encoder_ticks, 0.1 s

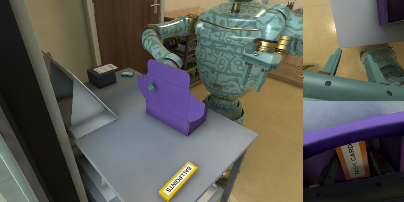R joints 107 12 -99 76 123 -98 95, 581 -37 20, 1 0 -100, -1 -100 0, 69. L joints 128 55 -90 119 143 -118 78, 472 234 197, 14 -1 -99, -44 -90 -5, 50. Torso joints 190. Base. Camera 1159 381 534, -62 -55 -55, -66 75 0
3261,2189,924,2918,3443,933,3124,69,3510,2677,1022,3405,3680,705,2936,50,190,0,0,2048

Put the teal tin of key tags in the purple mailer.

3262,2191,923,2923,3443,934,3127,69,3510,2677,1022,3405,3680,705,2936,50,190,0,0,2048
